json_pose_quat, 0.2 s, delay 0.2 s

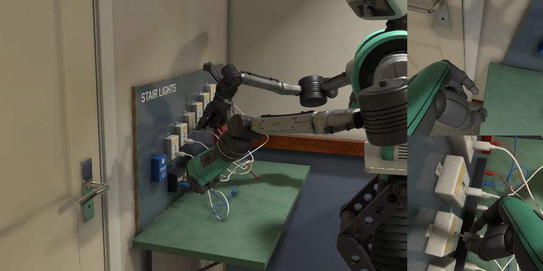R 598 -181 1039, 58 30 -75, -10 -90 -43, 2, tips 14 35 125, 16 58 126, 7 45 65, -10 42 58, -21 41 52. L 440 270 1001, 11 -60 -80, -88 -43 21, 14, tips 15 -26 125, 15 -67 125, 7 -43 74, -10 -40 66, -21 -39 59. Base. Camera 102 1349 1389, 29 -93 -23, -95 -30 1
{"right": {"position": [0.598, -0.181, 1.039], "rotation": [0.197, -0.930, 0.113, -0.290], "gripper": 0.002, "thumb": [0.014, 0.035, 0.125], "index": [0.016, 0.058, 0.126], "middle": [0.007, 0.045, 0.065], "ring": [-0.010, 0.042, 0.058], "little": [-0.021, 0.041, 0.052]}, "left": {"position": [0.440, 0.270, 1.001], "rotation": [0.245, 0.821, -0.473, 0.206], "gripper": 0.014, "thumb": [0.015, -0.026, 0.125], "index": [0.015, -0.067, 0.125], "middle": [0.007, -0.043, 0.074], "ring": [-0.010, -0.040, 0.066], "little": [-0.021, -0.039, 0.059]}, "base": [0.000, 0.000, 0.000]}

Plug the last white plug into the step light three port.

{"right": {"position": [0.602, -0.181, 1.039], "rotation": [0.192, -0.929, 0.118, -0.293], "gripper": 0.000, "thumb": [0.017, 0.052, 0.119], "index": [0.019, 0.041, 0.119], "middle": [0.007, 0.045, 0.064], "ring": [-0.010, 0.043, 0.057], "little": [-0.021, 0.042, 0.052]}, "left": {"position": [0.440, 0.270, 1.000], "middle": [0.007, -0.044, 0.074], "ring": [-0.010, -0.040, 0.067], "little": [-0.021, -0.040, 0.058]}}
